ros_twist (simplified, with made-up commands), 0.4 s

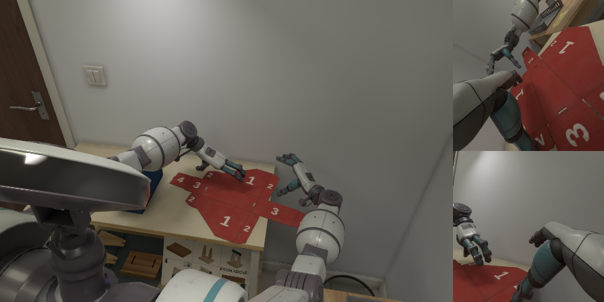R 944 -137 907, 30 76 -58, 73 21 65, 119, tips 21 -14 152, 30 130 154, 6 130 154. L 919 115 854, 28 -12 -95, 9 99 -10, 119, tips 21 45 130, 30 -160 130, 6 -160 131. Base. Camera -171 -314 1913, 74 27 -62, 34 -94 0

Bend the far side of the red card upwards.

right_twist: {linear: {x: -0.010, y: -0.002, z: -0.081}, angular: {x: 0.00, y: 0.00, z: 0.01}}
right_gripper: {position: 0.119}
right_thumb: {thumb_x: 0.000, thumb_y: 0.000, thumb_z: 0.000}
right_index: {index_x: 0.000, index_y: 0.000, index_z: 0.000}
right_middle: {middle_x: 0.000, middle_y: 0.000, middle_z: 0.000}
left_twist: {linear: {x: -0.009, y: -0.010, z: -0.077}, angular: {x: 0.00, y: 0.02, z: 0.01}}
left_gripper: {position: 0.119}
left_thumb: {thumb_x: 0.000, thumb_y: 0.000, thumb_z: 0.000}
left_index: {index_x: 0.000, index_y: 0.000, index_z: 0.000}
left_middle: {middle_x: 0.000, middle_y: 0.000, middle_z: 0.000}
cmd_vel: {linear: {x: 0.000, y: 0.000}, angular: {z: 0.000}}
